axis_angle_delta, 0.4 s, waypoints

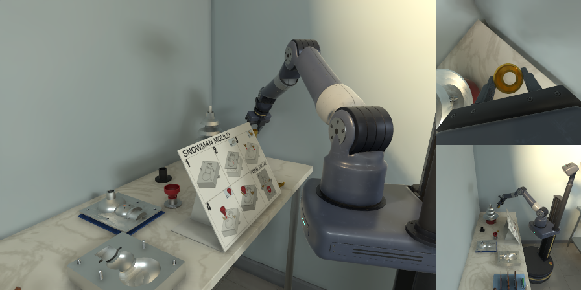R 368 -660 151, 31 -41 -86, -81 -59 -1, 57. Base. Camera 256 714 504, 19 -94 -29, -98 -20 0

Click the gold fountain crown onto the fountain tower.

position: 6.7 6.0 11.6; rotation: -0.01 0.02 1.00 10.1; gripper: 4.7
base: 0.0 0.0 0.0
